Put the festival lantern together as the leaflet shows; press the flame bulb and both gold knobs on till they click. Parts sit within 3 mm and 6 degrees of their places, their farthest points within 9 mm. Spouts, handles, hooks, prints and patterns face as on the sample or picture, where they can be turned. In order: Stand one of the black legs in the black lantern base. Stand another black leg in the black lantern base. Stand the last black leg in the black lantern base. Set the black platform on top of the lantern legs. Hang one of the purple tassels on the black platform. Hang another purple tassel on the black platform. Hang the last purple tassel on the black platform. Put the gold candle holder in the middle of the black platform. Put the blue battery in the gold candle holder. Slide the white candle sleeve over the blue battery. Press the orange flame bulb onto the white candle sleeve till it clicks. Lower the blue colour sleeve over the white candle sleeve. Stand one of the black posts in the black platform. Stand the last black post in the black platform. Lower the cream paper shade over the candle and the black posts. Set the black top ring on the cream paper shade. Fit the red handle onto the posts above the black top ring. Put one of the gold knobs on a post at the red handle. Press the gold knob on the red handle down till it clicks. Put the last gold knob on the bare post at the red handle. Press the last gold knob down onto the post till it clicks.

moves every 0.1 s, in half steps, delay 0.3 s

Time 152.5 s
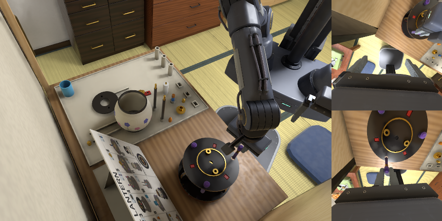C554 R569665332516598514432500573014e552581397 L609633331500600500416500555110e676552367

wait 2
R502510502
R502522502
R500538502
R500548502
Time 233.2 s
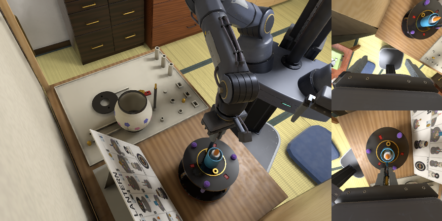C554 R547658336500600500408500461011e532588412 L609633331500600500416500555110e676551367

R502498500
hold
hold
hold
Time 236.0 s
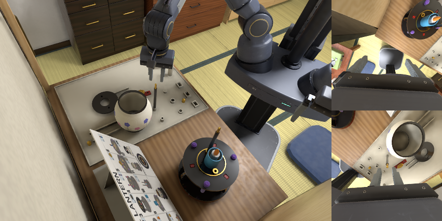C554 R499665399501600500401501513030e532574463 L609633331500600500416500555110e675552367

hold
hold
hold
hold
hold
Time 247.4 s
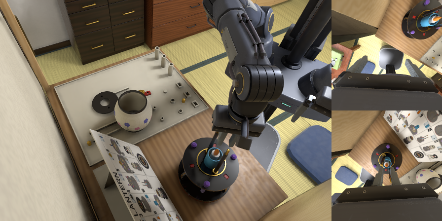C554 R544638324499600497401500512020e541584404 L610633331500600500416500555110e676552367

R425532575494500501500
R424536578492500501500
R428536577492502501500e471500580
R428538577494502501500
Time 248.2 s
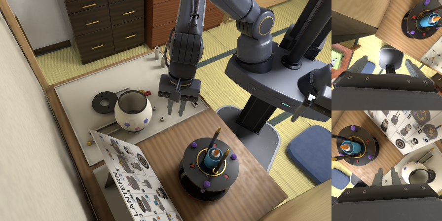C554 R512653356498599488401500514023e526580439 L609633331500600500416500555110e676552367

R440550577494502501500e486518561
R447550570494500501500
R459550556494500501500
R474546537496502501500
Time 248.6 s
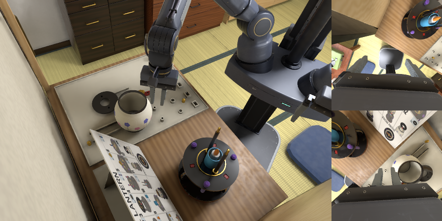C554 R498663372498599483401500515023e524582453 L609632331500600500416500555110e676552367

R487534518496502503500
R495520507
hold
R504500499
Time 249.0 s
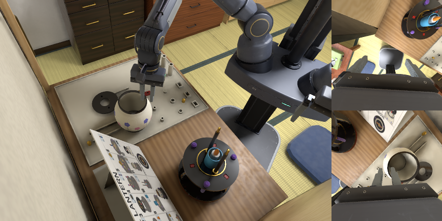C554 R491673381497598480401500515023e522585459 L609633331500600500416500555110e675552367

hold
hold
hold
hold
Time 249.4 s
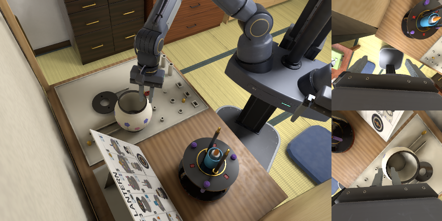C554 R491674381496598479401500515023e522586459 L609633331500600500416500555110e675552367

hold
R502498500
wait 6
R504510501
R504522501
R502526502
R502518500
R502510502
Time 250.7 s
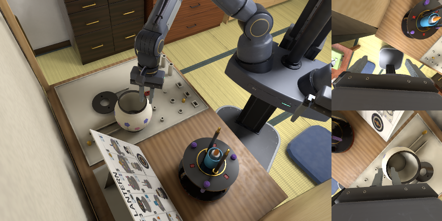C554 R491676381497598479401500515023e521587459 L609633331500600500416500555110e675552367

hold
hold
R502498500500500500477
hold
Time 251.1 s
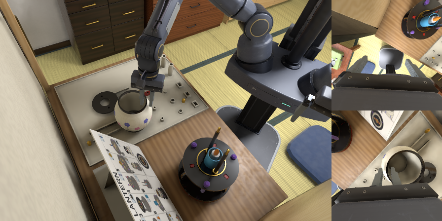C554 R491679381497598479401500515023e521588458 L609633331500600500416500555110e675552367

hold
hold
hold
hold
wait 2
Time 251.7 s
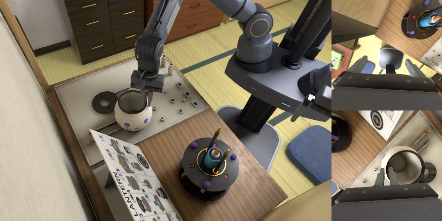C554 R491679381497598479401500515006e521588458 L609633331500600500416500555110e675552367

R502482502
R506466499500498500500
R514442489
R527426477500496500500e515474495
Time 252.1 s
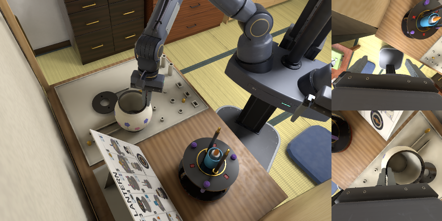C554 R491678381497598479401500515004e521588459 L609633331500600500416500555110e675552367

R540416463500494500500e518472487
R549414453500494500500e519470479
R558414448500494500500e520470472
R558416448e519474470
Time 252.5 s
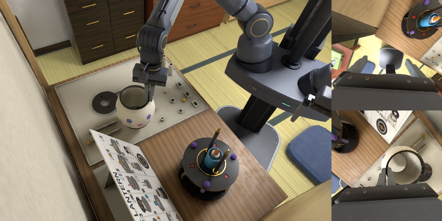C554 R496665376497598479401500513004e524582458 L609633331500600500416500555110e675552367

R559418450500496500500
R559418450500494500500
R560416447500494500500
R559420450500494500500
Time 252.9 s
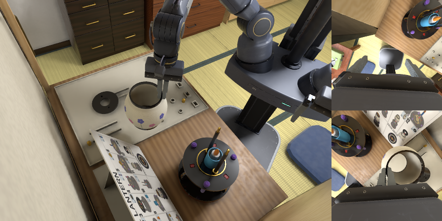C554 R506649367498598479400500510004e528577454 L609633331500600500416500555110e675552367

R560416447
R561418449500496500500
R561420449498494500500e512496449
R561422449498494500500e513500445
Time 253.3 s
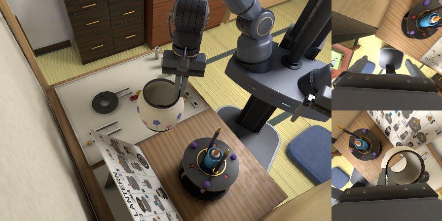C554 R520630354499598480400500505004e533572444 L609633331500600500416500555110e675552367

R565422449500494500500e520498438
R569426450500494500500e525496433
R579436450500494500500e530498434
R585448451e536498435
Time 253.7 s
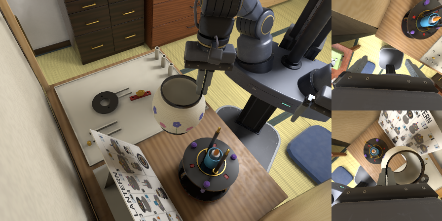C554 R532613344500598479400500501004e537571433 L609633331500600500416500555110e676552367

R593462452498496500500e538500437
R594476456498494500500
R576500467500494500500
R555516477500496500500
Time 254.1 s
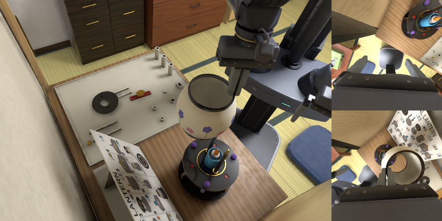C554 R547603334501598480400500498004e542570422 L609633331500600500416500555110e676552367

R527520490
R512516498498498500500
R502508502
hold
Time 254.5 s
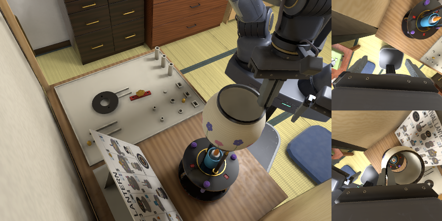C554 R562604327501598479400500495004e548571413 L609633330500600500416500555110e676552367

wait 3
R501500504
R499500504
hold
hold
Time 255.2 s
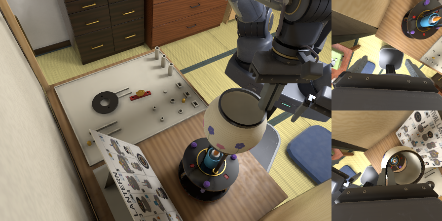C554 R562605327501598479400500494004e547571413 L609633331500600500416500555110e676552367

hold
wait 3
R502512502
R502530502
R503554504500500502500
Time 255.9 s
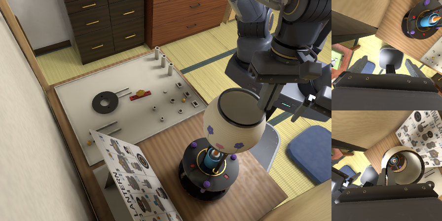C554 R562605327501598479400500494004e547571414 L609633331500600500416500555110e676552367

R505574503
R505588503500502502500e474518504
R505596503498500502500e474522500
R505596503499500504500e479522497
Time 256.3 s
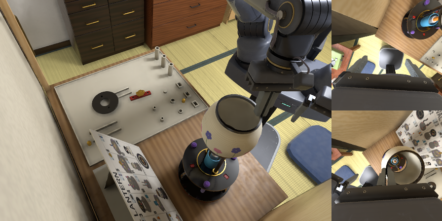C554 R562616328500598479400499494004e545572415 L609633331500600500416500555110e676552367

R507592503e485520492
R507578503500500502500e486518490
R505562503e490516491
R503538504498500502500e495512493
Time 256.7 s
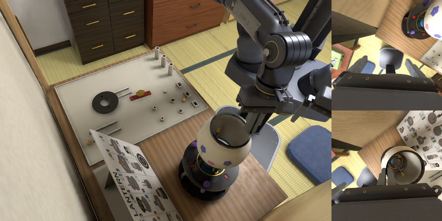C554 R563634328498598479400497495004e541575415 L609633331500600500416500555110e676552367

R500522502e497506496
R502506502e499502496
hold
hold
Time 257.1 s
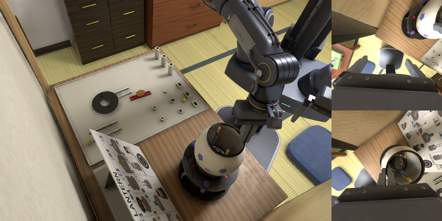C554 R564646328497598478400496495004e539578414 L609633331500600500416500555110e676552367

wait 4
R500504502
R500512502
R500514502
R500510502
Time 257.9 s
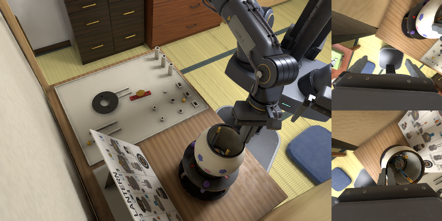C554 R564647328497598478400496494004e539579414 L609633331500600500416500555110e676552367

R498506502
R496502503
R496500501
R496498501
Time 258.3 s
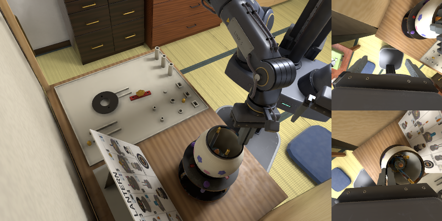C554 R563649328497598478400496494004e538579413 L609633331500600500416500555110e676552367

R498500500
R498502502
R498502502502500498500
R498500500501500496500
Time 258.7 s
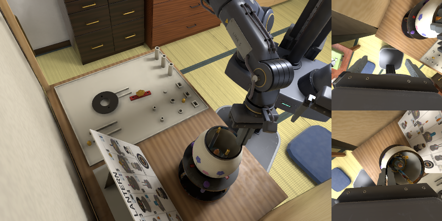C554 R563650328497598478400496494004e538580413 L609633331500600500416500555110e676552367

R498500500501500496500
R498500500501500496500
hold
R500500502
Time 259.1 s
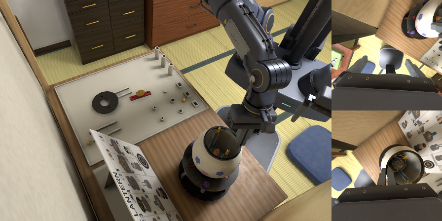C554 R562650327499598479400498494004e537580413 L609633331500600500416500555110e676552367

hold
hold
R500500502500500498510
R500500502500500498508
hold
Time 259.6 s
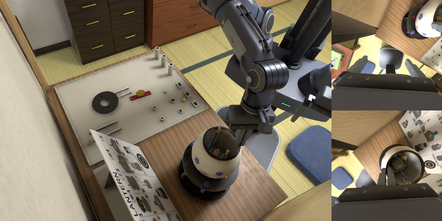C554 R562650327501598479400500494004e537581413 L609633331500600500416500555110e676552367

R502500502
hold
hold
hold
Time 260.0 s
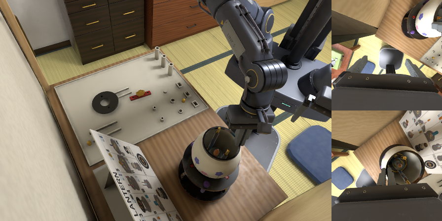C554 R562650327502598479400500494014e536581413 L609633331500600500416500555110e676552367

hold
R500482502
R499464504
R490444512502500500500
R473436523504500499500
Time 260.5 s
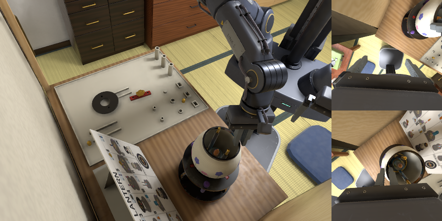C554 R562650327502598479400500494012e537581413 L609633331500600500416500555110e676552367

R444456542506500499500e484490539
R422486557506500499540e472498553
R411508565506500499540e469502560
R412518567506500499540
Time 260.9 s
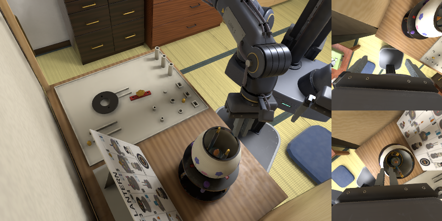C554 R556638332502598482400501494012e536577419 L610633331500600500416500555110e676552367

R413528565506500499534
R415536563506500499500
R419542560506500499500
R419546560506498499500e474522541
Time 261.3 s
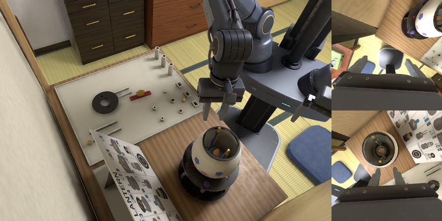C554 R539641344503599485400502494044e532577429 L609633331500600500416500555110e676552367

R421550560506498499500e474526537
R423552559506500499500e475526534
R427550559504500499500
R423550559504500499500
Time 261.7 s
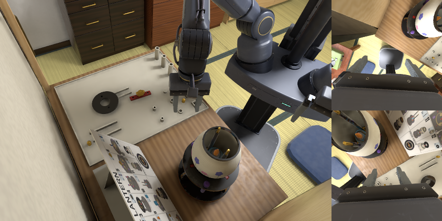C554 R519652358504599490400504494056e526581441 L609633331500600500416500555110e676552367

R424550557506500499500
R422552557506500499500
R424550557506500499500e477540520
R425550559506500501500
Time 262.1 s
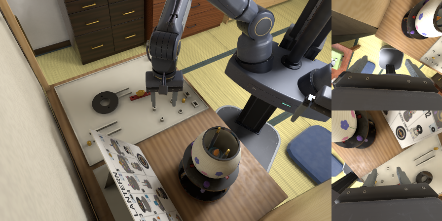C554 R503663370505600493400505494056e522586447 L609633331500600500416500555110e676552367

R425552559506500501500
R426552557504500499500
R426554557504500499500
R424554557506500499500
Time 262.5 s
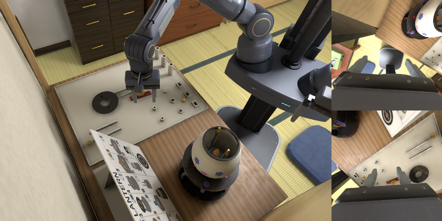C554 R488673381506600497400506494056e518592450 L609633331500600500416500555110e676552367

R425556559506500501500e480556501
R426556557506500501500e479564497
R430560554504498499500
R437562549506498499500
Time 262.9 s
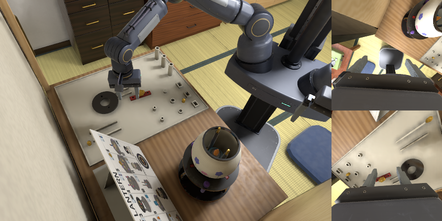C554 R472685392508600501400508494056e514601451 L609633331500600500416500555110e676552367

R453556536
R471548523504500501500
R486532512
R496518503
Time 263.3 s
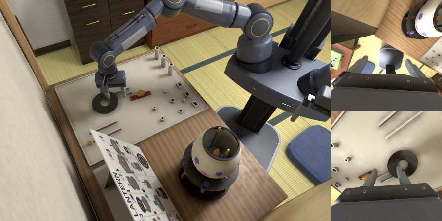C554 R458698403509600505401509493056e510615450 L609633331500600500416500555110e676552367

R502506500
hold
hold
R502496500
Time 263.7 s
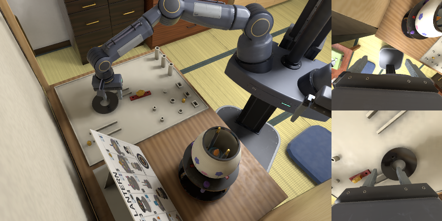C554 R454704405508599506401509493056e509622447 L609633331500600500416500555110e676552367

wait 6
R504496499
hold
hold
hold
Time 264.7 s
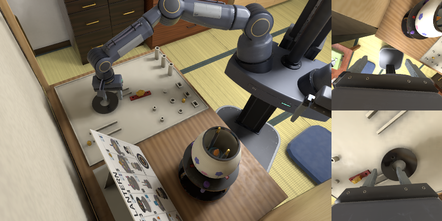C554 R455704405508599506401508493056e509621447 L609633331500600500416500555110e676552367

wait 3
R502512500
R504526499500500498500
R504528501
R502522502
hold
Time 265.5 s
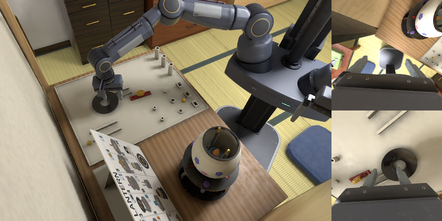C554 R455706405508599506401509493056e509623446 L609633331500600500416500555110e676552367

R502502500
hold
R502498500498500500460
R502496502498500500460
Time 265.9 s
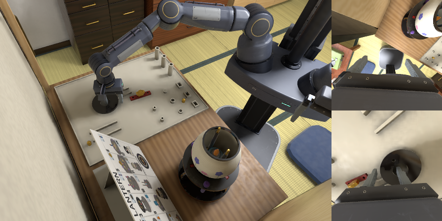C554 R455710405509599506401510493056e509625446 L609633331500600500416500555110e676552367

R502496502500500500460
R502498500500500500460
R502498500500500500463
hold
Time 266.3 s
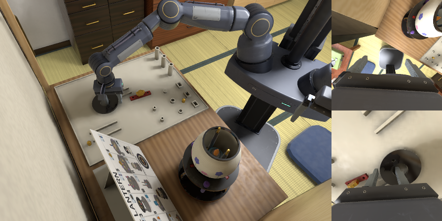C554 R455710405509599505401510493038e509625446 L609633331500600500416500555110e676552367

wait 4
R504486501
R504472499
R508456497500502502500
R516446489
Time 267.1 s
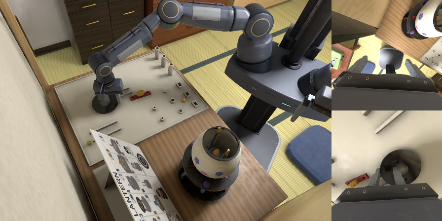C554 R455710405509599505401510493037e509625446 L609633331500600500416500555110e676552367

R535434476500506502500e507452515
R556428458498508500500
R568428448498508502500
R576430443498506502500
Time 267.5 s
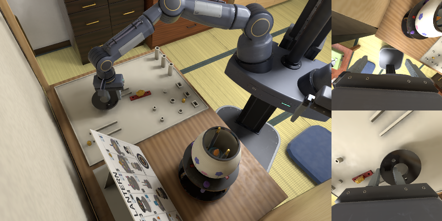C554 R457701404508600505401509495037e510619448 L609633331500600500416500555110e676552367

R578436443498506500500
R578438443498508500500
R577438441500508500500e517458483
R577438441500508502500
